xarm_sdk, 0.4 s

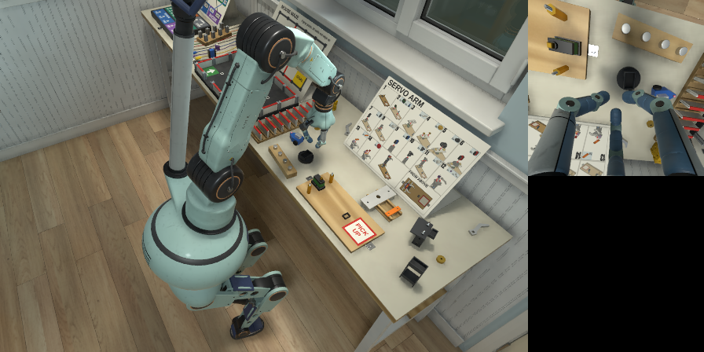R 366 132 865, -1 2 -100, 17 99 2, 22, tips 0 -19 147, 17 9 147, -16 9 146. Base. Camera -179 -655 1734, 27 61 -75, 92 -38 2
arm.set_servo_cartesian([366.3, 132.1, 865.4, 178.9, -0.9, 170.2])
arm.set_gripper_position(133)
arm.move_thumb(0.0, -19.3, 146.9)
arm.move_index(16.7, 9.5, 146.8)
arm.move_middle(-16.3, 9.3, 146.0)
base.move(0.0, 0.0, 0.0)

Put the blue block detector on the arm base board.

arm.set_servo_cartesian([366.4, 132.4, 865.2, 179.0, -0.9, 170.2])
arm.set_gripper_position(132)
arm.move_index(16.3, 9.3, 146.2)
arm.move_middle(-16.7, 9.4, 146.1)
base.move(0.0, 23.9, 0.0)
